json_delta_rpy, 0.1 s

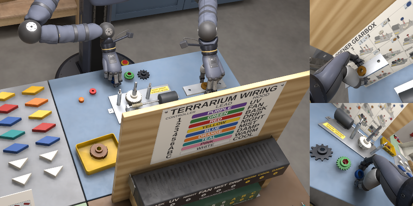R 455 -135 15, 0 0 -100, 100 -8 0, 41, tips 15 19 125, 23 75 126, 6 75 126, -10 40 66, -21 39 59. L 768 102 222, 2 0 -100, -100 7 -2, 39, tips 15 -19 124, 23 -73 126, 7 -73 125, -10 -43 56, -22 -42 51. Camera 1674 -745 1571, -52 36 -78, 43 89 13

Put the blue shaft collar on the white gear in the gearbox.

{"right": {"grip": 0.31, "middle": {"middle_x": 0.0, "middle_y": -0.9, "middle_z": 0.0}}, "left": {"grip": 0.25}}
